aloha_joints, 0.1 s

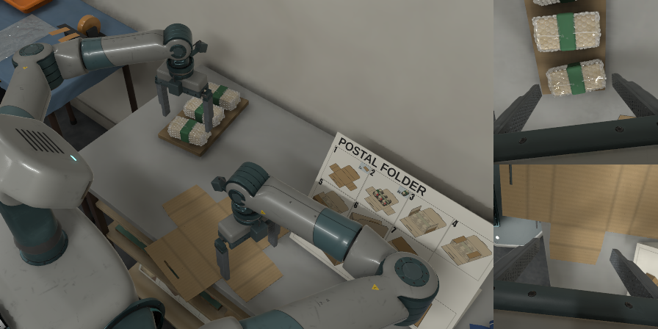R joints 79 22 -87 126 -99 95 -162, 432 -33 73, 0 0 -100, 100 -8 0, 128. L joints 74 57 -72 97 82 -95 57, 609 405 87, 0 0 -100, 32 -95 0, 128. Torso joints 630. Base. Camera -34 -535 1167, 45 49 -75, 73 -69 -1
[1.287, 1.001, -1.255, 1.691, 1.425, -1.661, 0.989, 1.00, 1.382, 0.381, -1.521, 2.194, -1.733, 1.657, -2.829, 1.00, 0.630, 0.000, 0.000, 0.000]

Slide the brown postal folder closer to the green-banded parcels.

[1.287, 1.001, -1.255, 1.691, 1.425, -1.661, 0.989, 1.00, 1.372, 0.382, -1.530, 2.191, -1.747, 1.652, -2.833, 1.00, 0.630, 0.000, 0.000, 0.000]
